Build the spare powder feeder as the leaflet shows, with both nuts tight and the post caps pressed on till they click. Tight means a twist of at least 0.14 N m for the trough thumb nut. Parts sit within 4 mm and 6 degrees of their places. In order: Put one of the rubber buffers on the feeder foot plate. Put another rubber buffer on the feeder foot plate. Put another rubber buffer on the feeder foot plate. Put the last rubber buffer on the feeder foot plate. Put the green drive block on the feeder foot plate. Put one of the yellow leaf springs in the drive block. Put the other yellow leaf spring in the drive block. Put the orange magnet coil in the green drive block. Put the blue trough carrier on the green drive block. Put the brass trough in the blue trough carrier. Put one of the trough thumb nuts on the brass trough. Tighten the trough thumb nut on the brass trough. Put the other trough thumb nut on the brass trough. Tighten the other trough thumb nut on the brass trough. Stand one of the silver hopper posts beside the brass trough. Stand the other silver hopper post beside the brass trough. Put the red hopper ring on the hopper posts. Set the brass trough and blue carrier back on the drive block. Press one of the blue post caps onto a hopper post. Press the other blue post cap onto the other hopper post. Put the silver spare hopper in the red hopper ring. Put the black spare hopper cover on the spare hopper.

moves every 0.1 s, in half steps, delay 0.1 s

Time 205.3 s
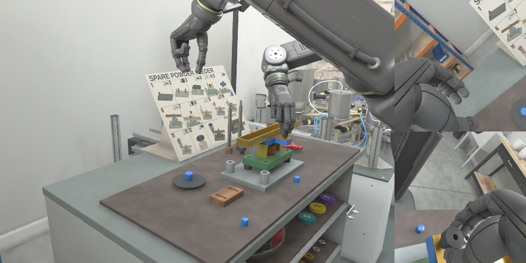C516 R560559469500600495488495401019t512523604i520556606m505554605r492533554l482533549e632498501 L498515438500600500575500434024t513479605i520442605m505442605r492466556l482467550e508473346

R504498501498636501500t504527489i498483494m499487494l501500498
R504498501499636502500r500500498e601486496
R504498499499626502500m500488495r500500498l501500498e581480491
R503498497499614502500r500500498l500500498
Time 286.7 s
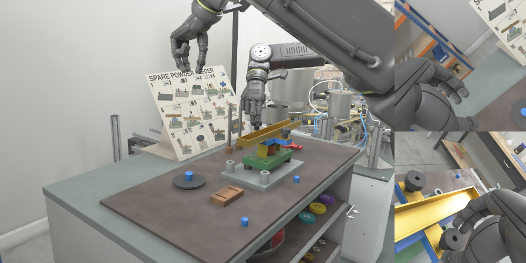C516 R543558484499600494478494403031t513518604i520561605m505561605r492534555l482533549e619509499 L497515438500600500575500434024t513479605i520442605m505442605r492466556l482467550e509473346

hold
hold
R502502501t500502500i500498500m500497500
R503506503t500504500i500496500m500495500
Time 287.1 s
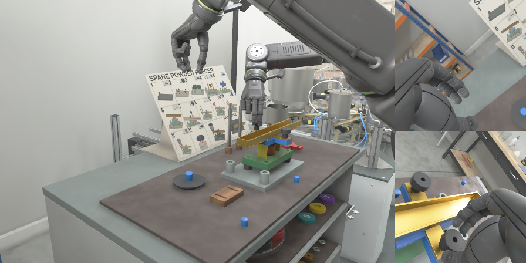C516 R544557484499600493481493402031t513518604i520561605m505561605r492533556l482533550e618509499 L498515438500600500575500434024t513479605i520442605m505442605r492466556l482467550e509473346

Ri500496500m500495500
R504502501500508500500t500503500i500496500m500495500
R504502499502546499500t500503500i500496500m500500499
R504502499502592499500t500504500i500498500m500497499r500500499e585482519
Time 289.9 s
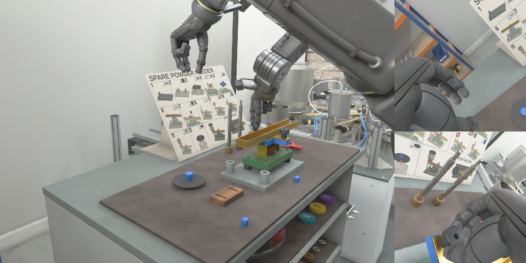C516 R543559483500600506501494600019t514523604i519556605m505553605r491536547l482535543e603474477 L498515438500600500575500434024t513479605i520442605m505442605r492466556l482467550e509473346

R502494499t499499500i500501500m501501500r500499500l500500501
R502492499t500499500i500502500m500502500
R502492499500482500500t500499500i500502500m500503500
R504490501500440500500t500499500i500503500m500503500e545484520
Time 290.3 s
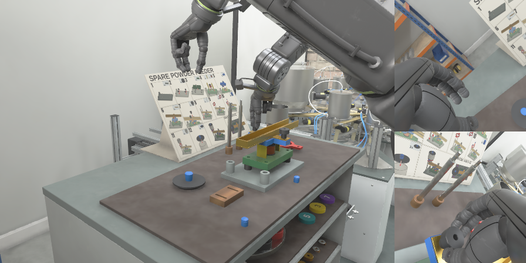C516 R543558483500600506501494600023t513520604i519558605m505555605r492535547l481535543e603474478 L498515438500600500575500434024t513479605i520442605m505442605r492466556l482467550e509473346

R506492500500394500500t500496500i500504500m500506500r500500501l500500501e591508561
R508494498498364501500i500502500r500499503e633556605
R508496500498352501500t500498500l501498503e654602622
R507498504499350502500r500499506l501499503e654616605
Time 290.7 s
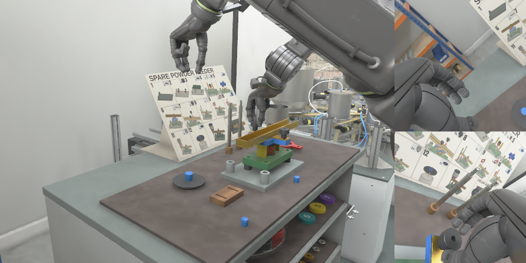C516 R543557483498600504448495585031t513517604i520561606m505561605r492535549l481535544e620479490 L498515438500600500575500434024t513479605i520442605m505442605r492466556l482467550e508473346

R507498508501356504500l501498503
R506498505499368504500l501499502
R502496501499380504500r500500502l500499502
R500496500499386504500e535558521
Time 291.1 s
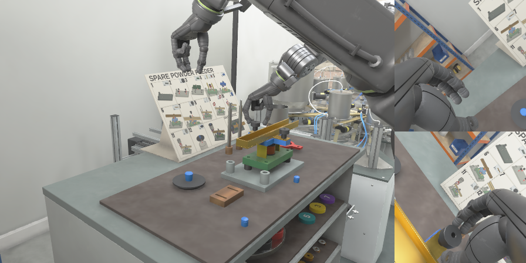C516 R544557484497600502405496531032t513517605i520562606m505561605r492534554l482532548e635489498 L498515438500600500575500434024t513479605i520442605m505442605r492466556l482467550e508473346

R497496503499390504500r500500501l500500501e520598527
R499498504497388505500i501499499
R501500504497378503500l500501501
R502500501494366502500
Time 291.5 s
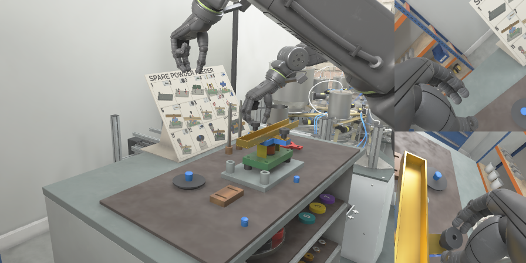C516 R544557484496600500405496470032t513517605i520561605m505561605r492534555l482532549e639500502 L498515438500600500575500434024t513479605i520442605m505442605r492466556l482467550e509473346

R499500496494354502500e395554491
R498504494494352502500i499500501e372522477
R496502493494386502500e388496472
R498500494496432501500
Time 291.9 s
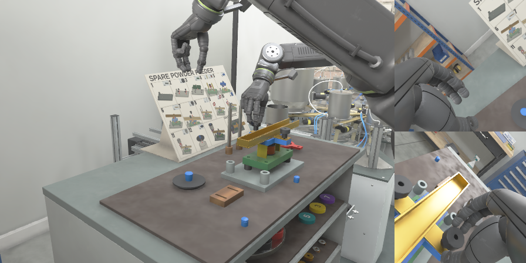C516 R544558485498600495462495408032t513517605i520561605m505561605r492534555l482533550e622510500 L498515438500600500575500434024t513479605i520442605m505442605r492466556l482467550e509473346

hold
hold
hold
hold
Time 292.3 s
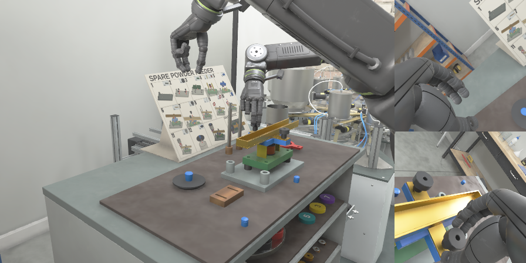C516 R543558484499600494481493402032t513517605i520561606m505561605r492534555l482533550e618509499 L498515438500600500575500434024t513479605i520442605m505442605r492466556l482467550e509473346

R499502498t500505500i500494500m500495500
R497504497
Rt500505500i500493500m500494500
R499502496500508500500t499502500i500498500m500501500
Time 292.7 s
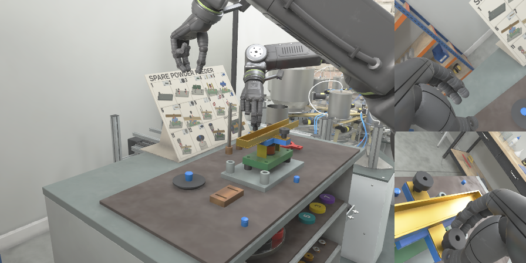C516 R543558484499600494481494402024t513521605i520557606m505557606r492534555l482533550e618509499 L498515438500600500575500434024t513479605i520442605m505442605r492466556l482467550e509473346

R501502498502548499500t500510497i499493498m500495498r500500499l501500499
R504502499502592499500t502521493i499489496m500490496r500500498l501500498e587482520
R506502500502628499500t504529488i498484494m499486494r500500497
R508498500501642502500t504527489l500500498e607442510
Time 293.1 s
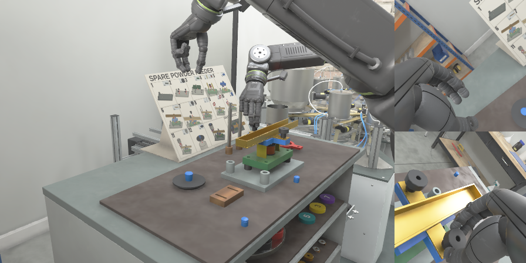C516 R543559484498600496453495412020t512523604i520554605m506556605r492534554l482533549e627507501 L498515438500600500575500434024t513479605i520442605m505442605r492466556l482467550e509473346

R508498498499632504500t505527489m499486494r500500498l500500498e580428497
R505496494497616505500r500500498e546410485
R504498493497602505500r500500498l501500498e516404475
R504498493499596502500i498485495r500500498e499422475
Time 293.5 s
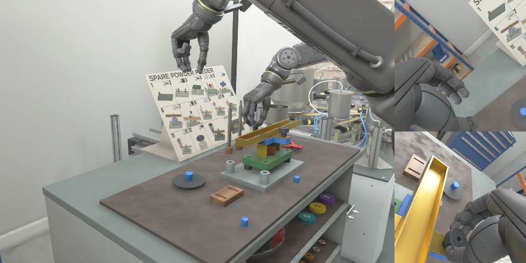C516 R543559484496600499409496458018t512524604i520554605m504556605r492534552l482533547e637498501 L498515438500600500575500434024t513479605i520442605m505442605r492466556l482467550e509473346

R504498493499594502500e497468488
R505498494501594502500r500500498l500500498e490506501
R501500498501606502500
R502500499502624501500
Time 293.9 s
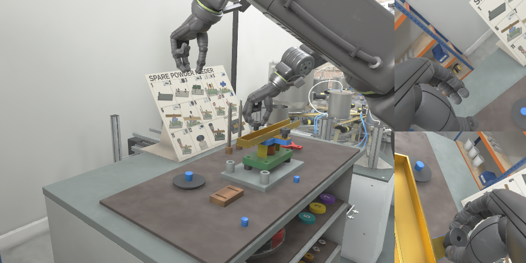C516 R544559483496600501402496517018t511524604i521553605m505556605r492533549l482533544e637490499 L498515438500600500575500434024t513479605i520442605m505442605r492466556l482467550e509473346

R499500498503640503500e400486477
R499500496503648503500t507527489m500485494r500501499l500501499e368452449
R498500494502650501500e346414407
R501500496504650499500e340396372
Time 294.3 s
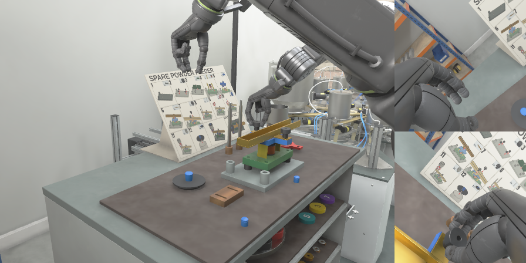C516 R544559484497600503440496580018t512524604i521554605m505556605r492534548l482534543e619484493 L498515438500600500575500434024t513479605i520442605m505442605r492466556l482467550e509473346

R503498497506622498500e368416376
R504498499506578498500i496484494r499501499l500501500
R504498499
hold
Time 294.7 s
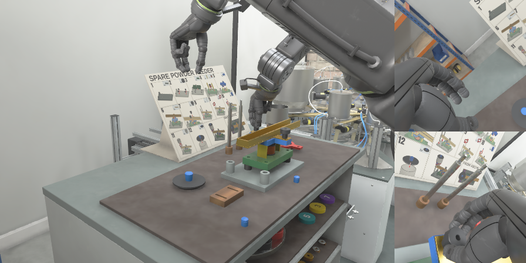C516 R543559483500600506496494600018t514524604i521554605m505556605r492534547l482534543e604474479 L497515438500600500575500434024t513479605i520442605m505442605r492466556l482467550e509473346

R504500501500504500500
R504500499
Rt502527489m500487495r500501500
Rt501520493i498488496m500491496
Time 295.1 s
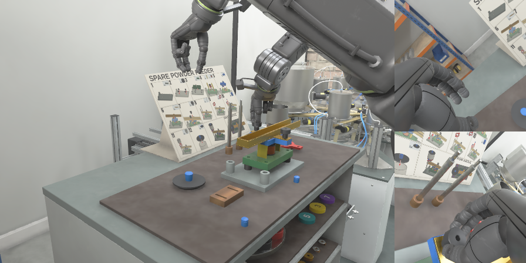C516 R544558484500600506501494600018t515524604i520554605m505555605r491535547l482535543e603473477 L498515438500600500575500434024t513479605i520442605m505442605r492466556l482467550e509473346

R504498499t500506499i499496499m500497499r500500499
Rt500499500i500501500m499500500r500499500
R504496499t500499500i500501500m500501500
R504494499500490500500t500499500i500501500m500502500
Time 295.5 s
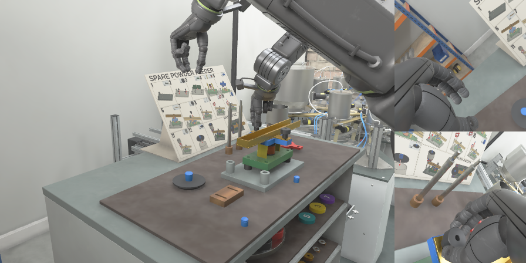C516 R544558483500600506501494600023t515522604i520557606m505557605r491535547l482535543e603473477 L498515438500600500575500434024t513479605i520442605m505442605r492466556l482467550e509473346

R502490501500448500500t500498500i500502500m500502500e537486514
R504490501500402500500t500495500i500505500m500504500r500500501l500500501e582500551
R506492500498368501500t499496500r500498502l500498502e626546597
R508496498499354502500i500502500m500502500r500499505l500498505e653602626
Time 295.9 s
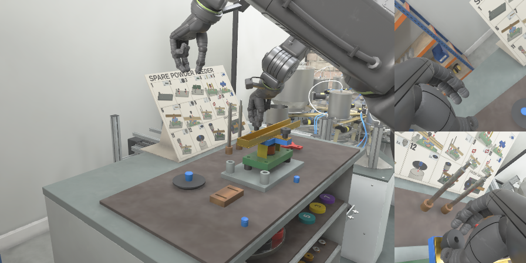C516 R543557484499600506470494595029t515519604i520560606m505560605r491535548l482535543e608472480 L497515438500600500575500434024t513479605i520442605m505442605r492466556l482467550e509473346

R507498502499350502500t498499500l500499503e656620613
R506496507501354504500t499500500r500500503e638608581
R504496507501364504500r500500502l501500501e603576545
R504496505499374504500r500500502
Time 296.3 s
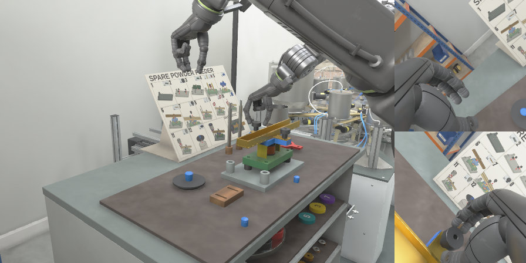C516 R544557483497600502406497534032t513517604i520561606m505562605r492533553l482533547e635490499 L498515438500600500575500434024t513479605i520442605m505442605r492466556l482467550e508473346

R499496504500382506500l500500501e541556519
R497494505498386507500r500500502l500500501e517586522
R495496506497386505500l500500501
R499498504497376503500l500500501
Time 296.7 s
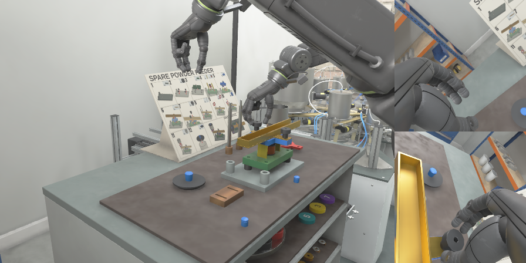C516 R544557484496600500405496470032t513517604i520561606m505562605r492533555l482533549e640501502 L498515438500600500575500434024t513479605i520442605m505442605r492466556l482467550e509473346

R498498501497364503500l500500501
R497500497495354504500e393554491
R496502495494352502500e368520476
R498502494494386502500l501500501e390496474
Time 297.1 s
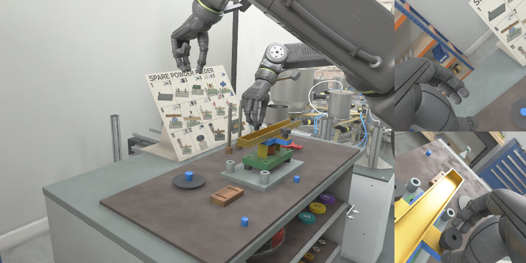C516 R544558485498600496453495412032t513517604i520561606m505562605r492533555l482533549e627510502 L498515438500600500575500434024t513479605i520442605m505442605r492466556l482467550e509473346

R498498494496432501500
hold
hold
R504500499502498499500
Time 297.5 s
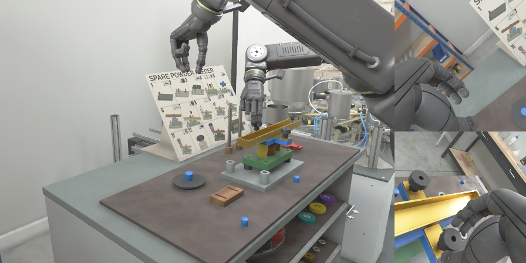C516 R543558484499600493480493402032t513517604i520561606m505562605r492533555l482533550e619509499 L498515438500600500575500434024t513479605i520442605m505442605r492466556l482467550e509473346

hold
hold
R502502501t499504500i500493499m500495500
R505504503t499505500
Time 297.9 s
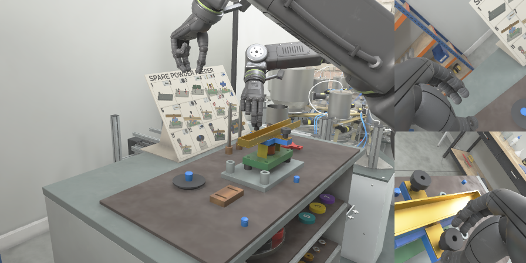C516 R543558484499600494481494402031t513517604i520561606m505561605r492533555l482533550e618509499 L498515438500600500575500434024t513479605i520442605m505442605r492466556l482467550e509473346

R507504502i500494500m500495500
R506502500500508500500t500499500i499500500m500495500
R504502499500548500500t501505499i499497499m500498499
R504502499500592500500t502517495i498492497m500493497r500501498l500500498e585484519
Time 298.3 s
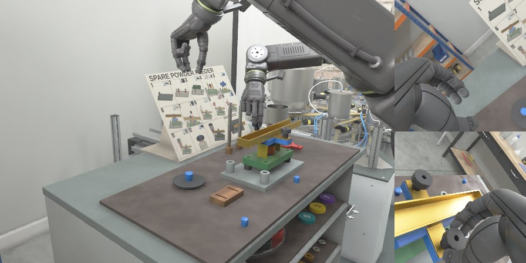C516 R544559485499600494475494403023t512520604i520556605m505556606r492533555l482533550e620509500 L498515438500600500575500434024t513479605i520442605m505442605r492466556l482467550e509473346

R504500499500628500500t503526491i498488496m500490495r500500497
R506498498501642502500t504528489i498486495m500487494e605446509
R505498496499632502500r500500498l501500498
R502498493499616504500t504526490r500500498e544414485
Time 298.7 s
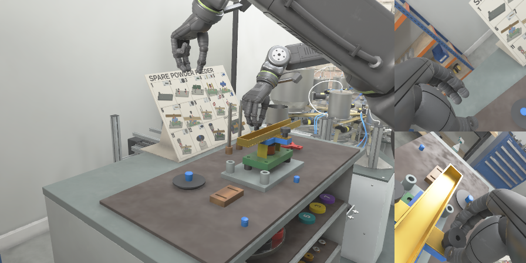C516 R544559485497600498417496445019t512523604i520555605m506556605r492533553l482533548e636502502 L498514438500600500575500434024t513479605i520442605m505442605r492466556l482467550e509473346

R502498493499602504500r500500498l500500498
R502498493499596502500r500500498l500500498e500424477
R504498493499594502500e497472490
R502500493499594502500i498487496r500500498l500500498e490510503
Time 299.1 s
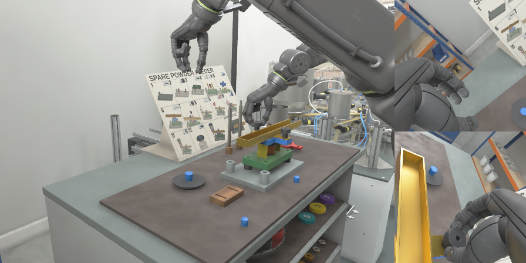C516 R544559485495600500401495491019t512523604i520555605m506556605r492533550l482533546e638491499 L498515438500600500575500434024t513479605i520442605m505442605r492466556l482467550e509473346

R500500494501606502500
R498500494501624504500
R498498494503640503500t506525490m498486494r500501499l500501499e398484478
R496500493503648503500e365452450
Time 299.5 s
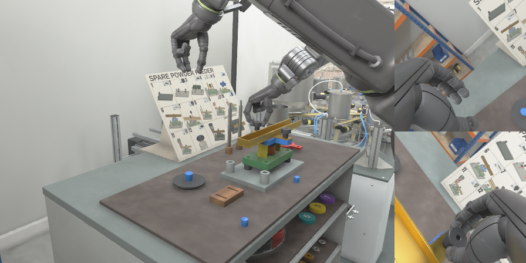C516 R544559484496600502413496549019t511524604i520555605m506556605r492533549l482533544e635491499 L498515438500600500575500434024t513479605i520442605m505442605r492466556l482467550e509473346

R496500493502650501500e343416410
R496500493504650499500e336398375
R499498496506622498500i498486495r500501499l500501499e367414378
R501496498506578498500
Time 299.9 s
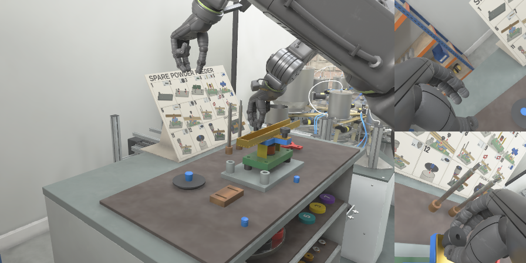C516 R543559483499600504485496599019t513524604i520555605m504556604r492534548l482535543e607477483 L498515438500600500575500434024t513479605i520442605m505442605r492466556l482467550e509473346

hold
hold
Rt502517495i498490497m501491497r499501499
hold
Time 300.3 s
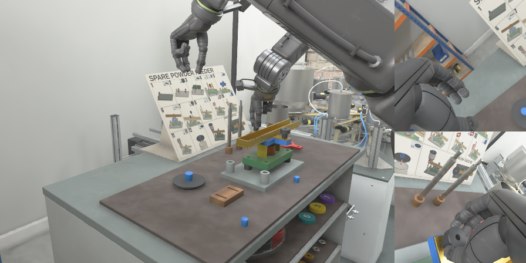C516 R544559484501600506501494600019t513524604i520555605m504556605r492535547l482535543e603474478 L498515438500600500575500434024t513479605i520442605m505442605r492466556l482467550e509473346

hold
Rt502517495
R502498499t501508498i499496499m500496499
R502496499t500501500i500501500m499500500
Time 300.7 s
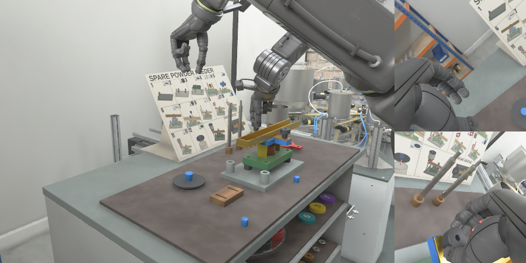C516 R543559483501600506501494600020t512523604i520555605m505556605r491536547l482535543e603474478 L498515438500600500575500434024t513479605i520442605m505442605r492466556l482467550e509473346

R502494499t500499500m500501500
R502494499501494502500t500499500i500501500m500502500e505492494
R502490501501454502500t500498500i500502500m500502500e533478505
R504490501500408500500t500497500i500503500m500503500e576488538
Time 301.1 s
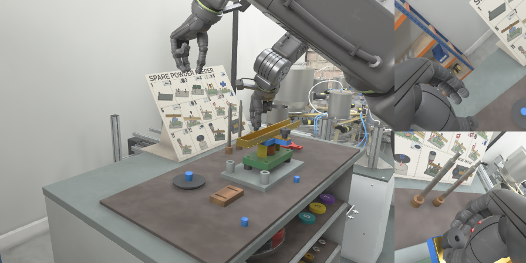C516 R543558484500600506495494600025t512520604i520557605m505558605r491536547l482535543e604473478 L498515438500600500575500434024t513479605i520442605m505442605r492466556l482467550e509473346

R508492498498372501500e621536592
R508496498498356501500t500497500i500502500r500498502l500499503e651592625
R507498502499350502500r501497503e660624620
R507498508501352502500
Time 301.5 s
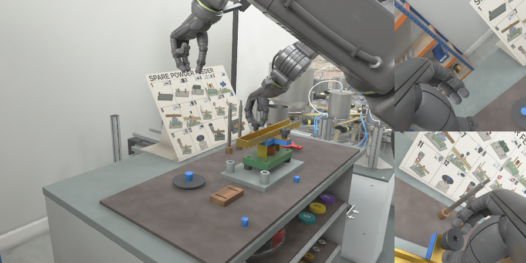C516 R543557483497600503429496570031t512517604i520560605m505561605r491534548l481534545e624482493 L498515438500600500575500434024t513479605i520442605m505442605r492466556l482467550e508473346

R507498508501362504500r500501504l500500502
R503496503499376504500t501500500r500501503
R501496502499386504500r500500502l501498503e544550521
R496494501497390505500r500500502e520584525
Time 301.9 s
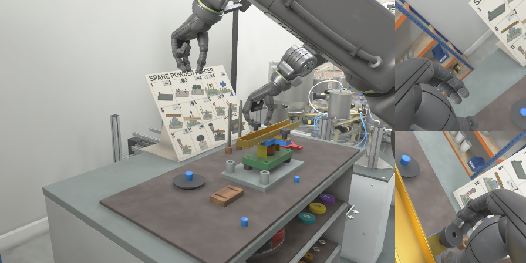C516 R544557484496600501400496504032t513517604i520562605m505561605r492534552l481534547e638491499 L498515438500600500575500434024t513479605i520442605m505442605r492466556l482467550e509473346

R499496502497390505500l501499502
R499498504497382503500
R501498502497368503500r500500502
R499500498494356502500e407564496
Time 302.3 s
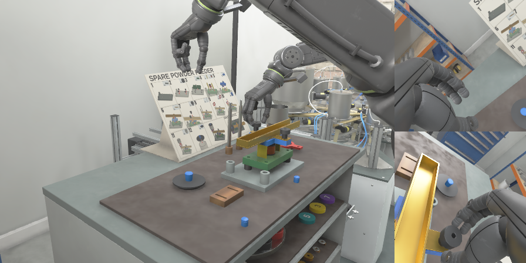C516 R544557485497600499418497443031t513517604i520561605m505561605r492534554l482533549e636505502 L498515438500600500575500434024t513479605i520442605m505442605r492466556l482467550e509473346

R499502496494350502500l500500501e378538481
R498504494494374502500e382510474
R498502494496420501500
R499498496498462501500m500501500
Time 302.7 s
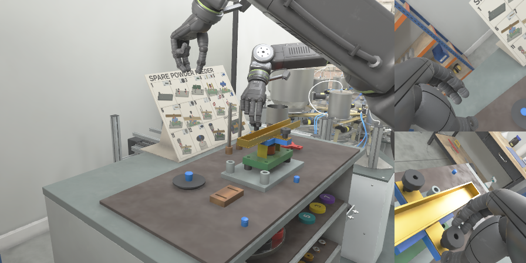C516 R543558485498600494476494403031t513517604i520561605m505561605r492534555l482533550e620509500 L498515438500600500575500434024t513479605i520442605m505442605r492466556l482467550e509473346

hold
hold
hold
R503502497t500503500i500498500m500497500
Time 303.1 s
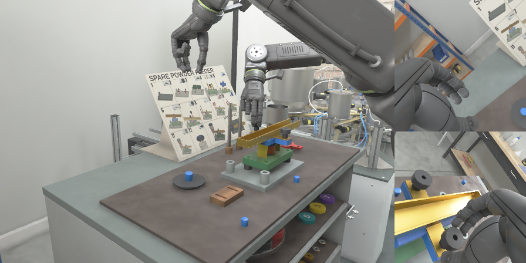C516 R543558484499600494481494402032t513517604i520561605m505561605r492534555l482533550e618509499 L498514438500600500575500434024t513479605i520442605m505442605r492466556l482467550e509473346

R505504496t500505500i500495500m500495500
Rm500495500
R506502498500508500500t500504500i500495500m500495500
R504502501500548500500t500501500i499500500m500495500
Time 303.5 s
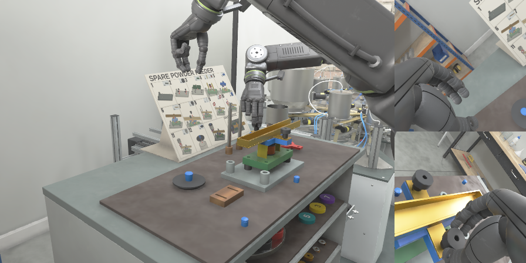C516 R544559484499600494480494402023t513521604i520557605m505557605r492534555l482533550e619509499 L498515438500600500575500434024t513479605i520442605m505442605r492466556l482467550e509473346

R504502501502592499500t501510498i499495499m500496499r500500499l500500499e585484519
R504500501502628499500t502521493i498490497m500492496r500500498l500500498e609464518
R506498498501642502500t504528489i498485495m500488494r500500497l501500498
R505498494499632504500l501500498e576430497
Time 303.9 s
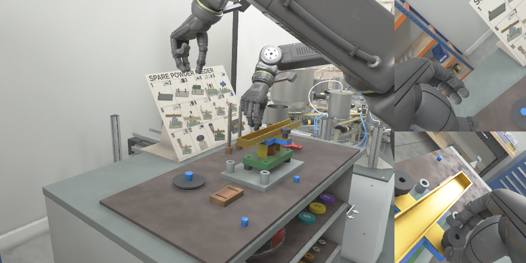C516 R544559485498600498429497430019t512524604i520556605m505555605r492534553l482533548e633504502 L498515438500600500575500434024t513479605i520442605m505442605r492466556l482467550e509473346

R502496493497616505500t504527489i498484494m499486494r500500498l501500498
R502498493497602505500t505526489r500500498l500500498
R502498493499596502500i498484495r500500498l500500498e500426477
R504498491499594502500t506527489r500500498l500500498e495472491
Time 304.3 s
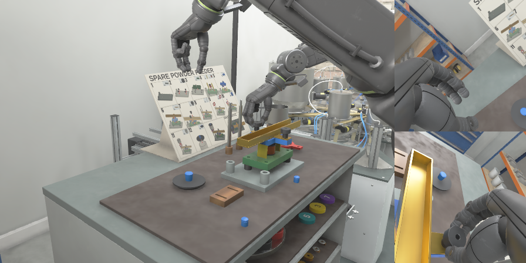C516 R544559485495600499403495478018t511524604i520555605m505554605r492534551l483533546e638494500 L498515438500600500575500434024t513479605i520442605m505442605r492466556l482467550e509473346

R502498493499594502500e490510503
R501498496501606502500r500501498l500501498
R499498496501624502500
R496498495503640503500e398482478
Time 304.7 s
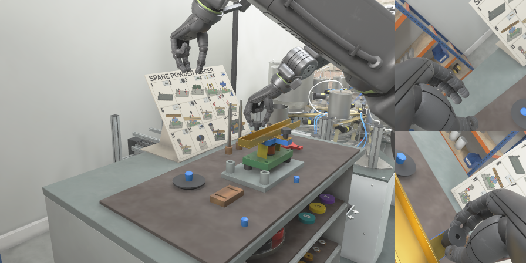C516 R544559484496600501405496532018t512524604i521556605m505554605r492534549l482533544e637491499 L498515438500600500575500434024t513479605i520442605m505442605r492466556l482467550e509473346

R496498493503648503500e365452450
R496498493504650501500m500487494r499501499l500501499e343414410
R496498495504650499500e338396374
R498496499506622498500e369414378
